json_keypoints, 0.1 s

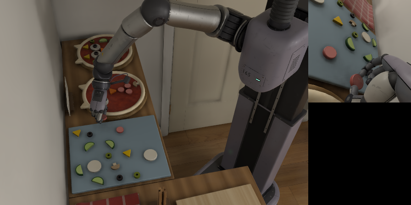R 494 -343 37, 0 0 -100, 84 55 0, 11, tips 15 22 90, 14 56 91, 5 37 55, -8 34 50. Base. Camera 929 390 987, -48 -50 -72, -73 68 1
{"arm": {"points": [494.1, -342.8, 156.6, 481.4, -351.4, 36.5, 507.6, -334.2, 36.6], "thumb": [14.7, 22.1, 90.3], "index": [14.4, 55.6, 91.3], "middle": [5.3, 36.7, 55.3], "ring": [-8.3, 33.8, 50.1]}, "base": [0.0, 0.0, 0.000]}

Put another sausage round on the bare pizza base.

{"arm": {"points": [436.5, -380.7, 171.0, 427.1, -383.5, 51.0, 446.4, -378.2, 51.0], "thumb": [15.1, 27.4, 88.3], "index": [15.3, 50.5, 89.3], "middle": [5.3, 36.7, 54.5], "ring": [-8.4, 33.8, 49.3]}, "base": [0.1, 0.0, 0.000]}
